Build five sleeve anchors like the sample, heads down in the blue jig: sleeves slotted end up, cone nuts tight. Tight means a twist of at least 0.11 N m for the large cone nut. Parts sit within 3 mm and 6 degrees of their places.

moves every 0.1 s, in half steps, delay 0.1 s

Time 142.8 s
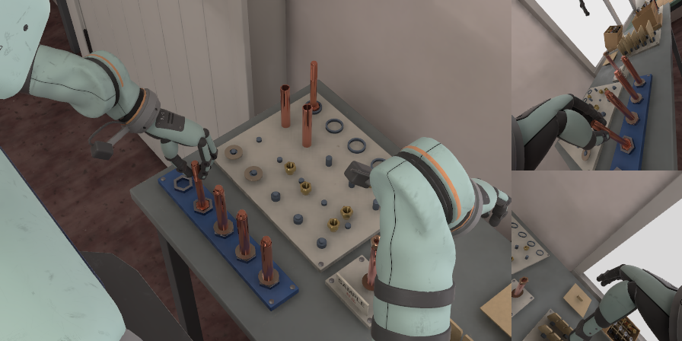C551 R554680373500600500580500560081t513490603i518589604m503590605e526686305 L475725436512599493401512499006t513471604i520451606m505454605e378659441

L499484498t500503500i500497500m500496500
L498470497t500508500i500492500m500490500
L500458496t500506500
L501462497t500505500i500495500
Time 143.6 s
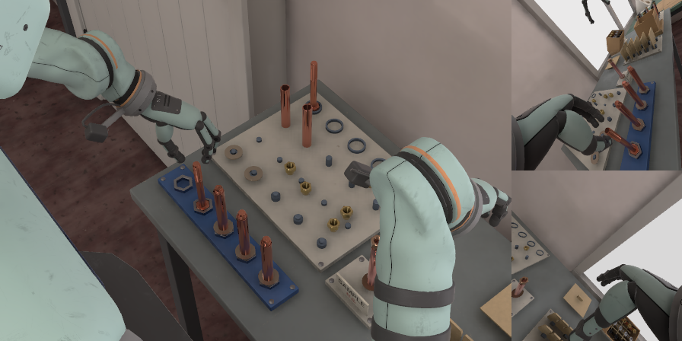C551 R554680373500600500580500560081t513490603i518589604m503590605e526686305 L475716435512599493401512500024t513479604i520443605m505442605e377653444

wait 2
Lt500503501i500496501m500502499
Lt500512502i499486502m499513490
Lt500523501i497476501m499521474
Lt501525499i494474498m500517467
Lt500522497i494481496m501510470
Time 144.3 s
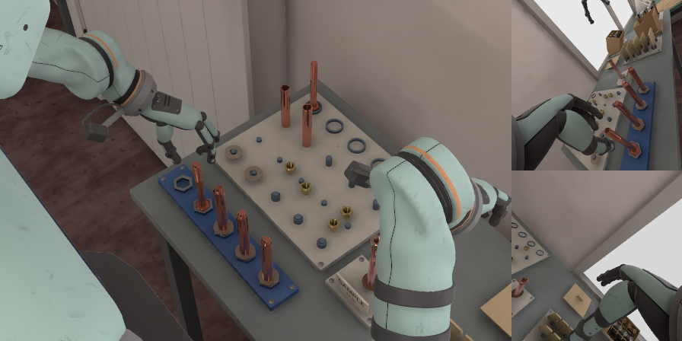C551 R554680373500600500580500560081t513490603i518589604m503590605e526686305 L475716435512599493401512500034t513489606i519430608m504455595e377653444

Lm501501484
Lm500501492
Lm500500495
hold
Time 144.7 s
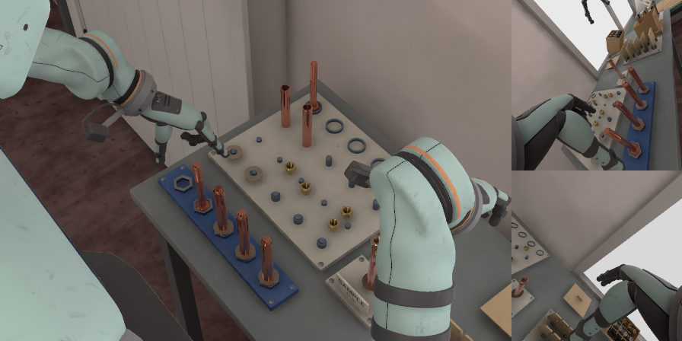C551 R554680373500600500580500560081t513490603i518589604m503590605e526686305 L475716435512599493401512500059t513510604i513413605m505463566e377653444

hold
hold
L502486499t500496501i499505501
L506476503498498501500t500491501i499510501
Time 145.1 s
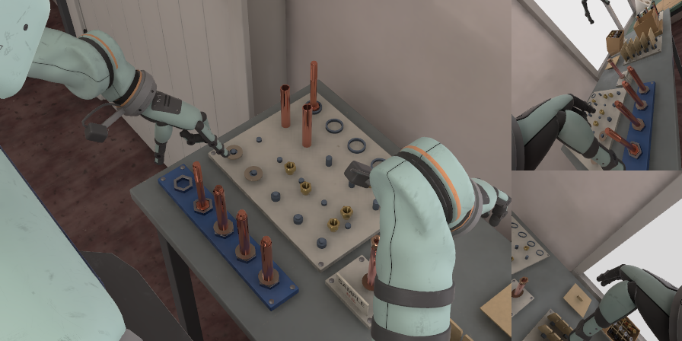C551 R554680373500600500580500560081t513490603i518589604m503590605e526686305 L475716435512599493401512500059t512510603i513413605m505464563e377653444

L522476515489496501500t500486501i500512500
L541484528482496501500t500487500i500507499
L556508539476494502500t500489500
L562534545471494505500t500488500i500505499e570538514
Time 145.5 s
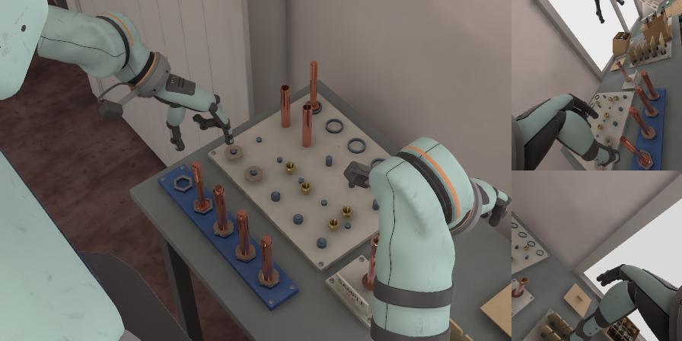C551 R554680373500600500580500560081t513490603i518589604m503590605e527686305 L482713440511598484401511496038t513496604i513427606m505464563e382650447

L558554543470494503500t500494500i500504500
L549566534469492501500t500496500i500505500
L535574526470492500500t500497500i500505500
L523576517475492500500i500505500
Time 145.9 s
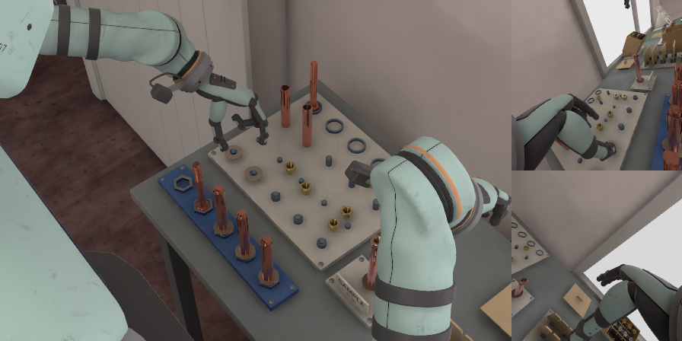C551 R554680373500600500580500560081t513490603i518589604m503590605e526687305 L494726449510591461401507489029t513489604i513431605m505464563e398662448

L510562506484494500500i500503500
L502542499493496499500t501493499i501507499m500500498
L498526497t500499500i500502500m500499500
L499514498i500499500m500499500
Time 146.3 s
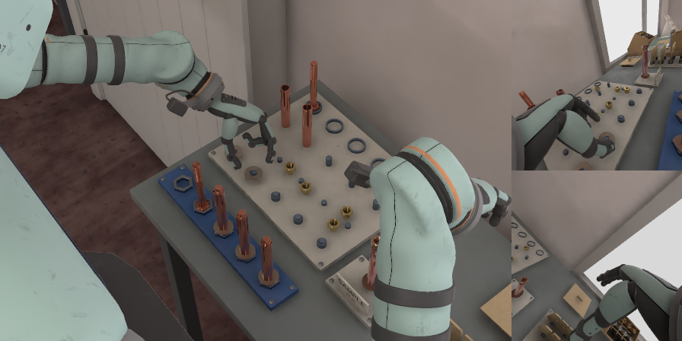C551 R554680373500600500580500560081t513490603i518589604m503590605e526687305 L496738450512586451401505485021t513484604i513437605m505464562e407672442

Li500497500m500500501
L499498498
Lt500501500
hold
L501500497
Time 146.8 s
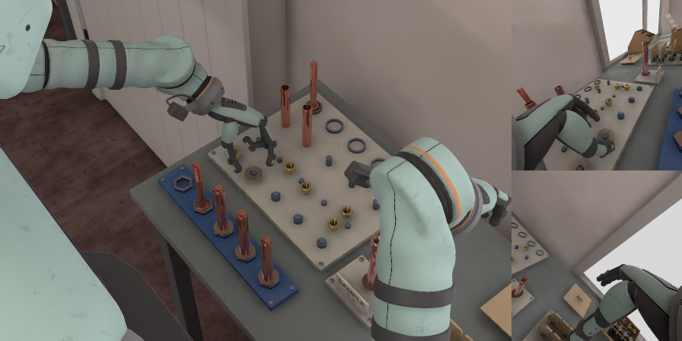C551 R554680373500600500580500560081t513490603i518589604m503590605e526687305 L496740450512586451401505485024t513486605i513435605m505463562e408674441

L501508497501502502500
L500518496
L500520496
L499516498
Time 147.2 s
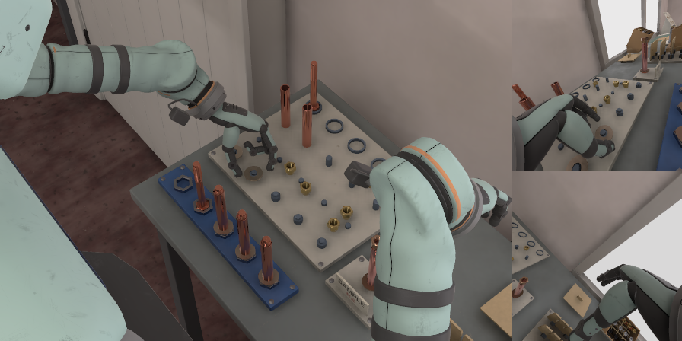C551 R554680373500600500580500560081t513490603i518589604m503590605e526687305 L496743450511587451401505486024t513486604i513435605m505463562e409675440

L499506498
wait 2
Lt498501500
Lt498498500i499502500
Lt499495500i500504500
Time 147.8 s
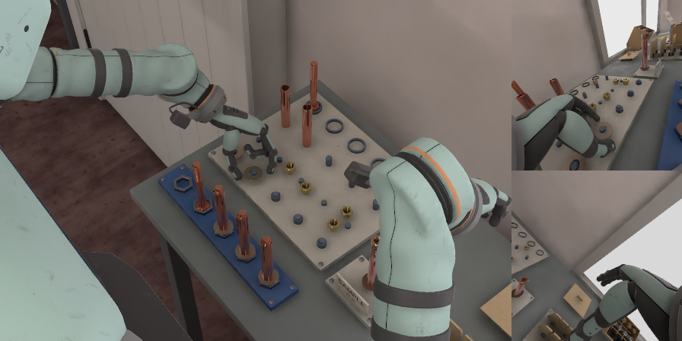C551 R554680373500600500580500560081t513490603i518589604m503590605e526687305 L496744450511587451401504486024t514486604i513435605m505463562e411676440

hold
L500500496i500504500
Lt499496500i500504500
Lt498496500i500504500
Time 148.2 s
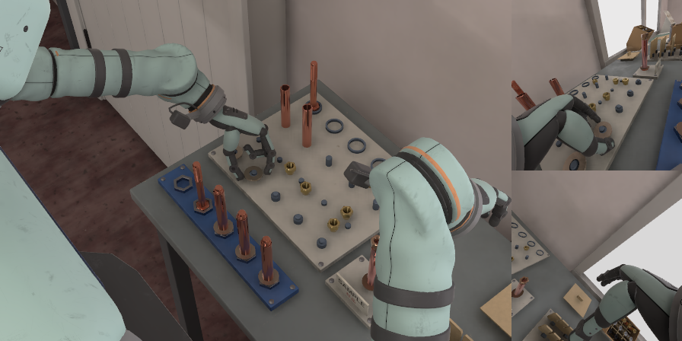C551 R554680373500600500580500560081t513490603i518589604m503590605e526687305 L496744450511587451401504486019t514483605i513439605m505463562e411676440

Lt498496500i500504500
Lt498495500i500504500
Lt498499500i500499500
Lt498495499i500503499m500500499
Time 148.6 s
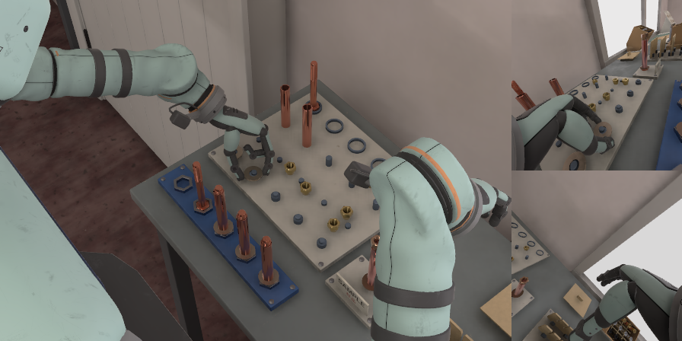C551 R554680373500600500580500560081t513490603i518589604m503590605e526687305 L496744450511587451401504486016t515482605i513442605m505463562e411676440

Lm500500497
Lt498494499i500505500
Li500504500m500500497
Lm500500498
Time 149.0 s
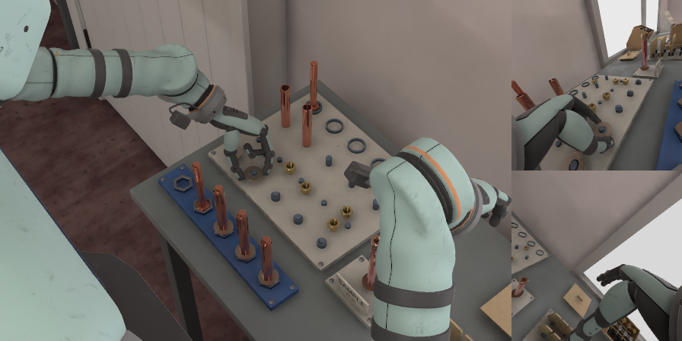C551 R554680373500600500580500560081t513490603i518589604m503590605e526687305 L496744450511587451401504486015t515481605i513443605m505463560e411676440

Lt498494499m500500498
Li501504499
L502500499
L503498501
L502494499
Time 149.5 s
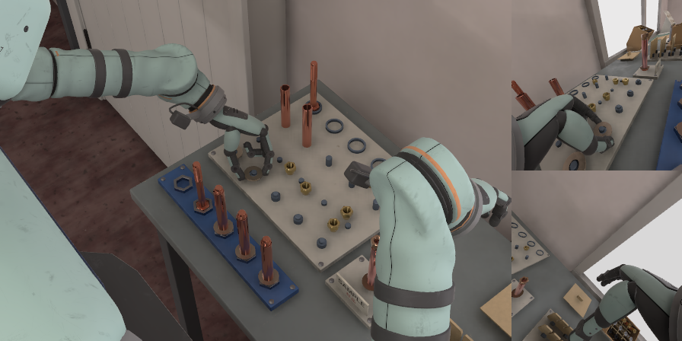C551 R554680373500600500580500560081t513490603i518589604m503590605e526687305 L496744450511587451401504486015t515481605i513443605m505463558e411676440

L501488497
L499474498
L495458496
L490436490
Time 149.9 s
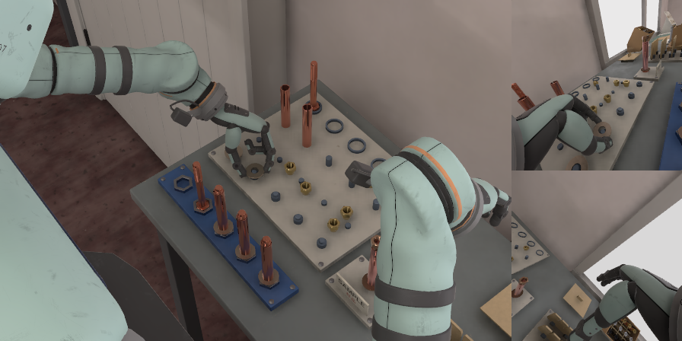C551 R554680373500600500580500560081t513490603i518589604m503590605e526687305 L497742450511587451401505486014t512480605i513443605m505463558e410675441

L482416485499502498500t502495499
L468410476
L455414465500504500500
L446422457
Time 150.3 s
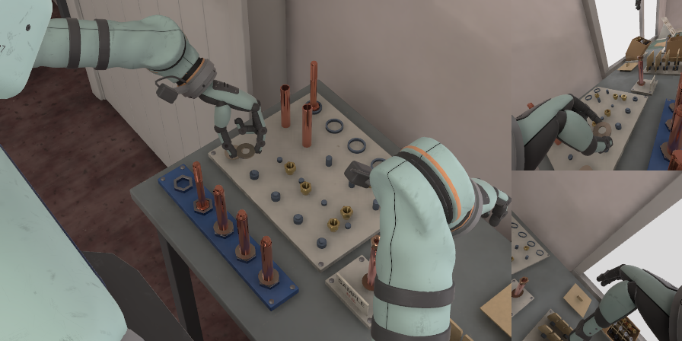C551 R554680373500600500580500560081t513490603i518589604m503590605e526687305 L492726448511587452401505486014t513480604i513443605m505463558e399666446

L440434454e433438508
L442458454497502499500e443450500
L451480461
L470500475
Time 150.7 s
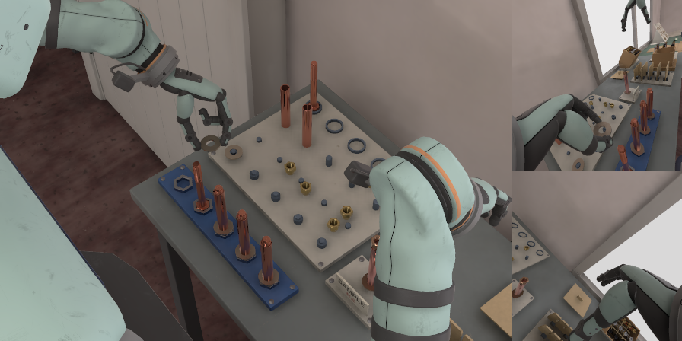C551 R554680373500600500580500560081t513490603i518589604m503590605e526686305 L480713439511587452401505488014t514480604i513443605m505463558e385653448

L487512489498502501500
L497514495
L501508497
L499502498
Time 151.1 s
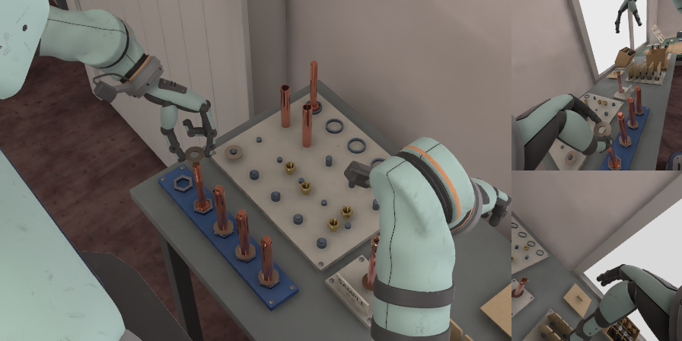C551 R554680373500600500580500560081t513490603i518589604m503590605e526686305 L476715436510587451401505489014t514480604i513443605m505463558e381652446

L498500497
hold
hold
hold
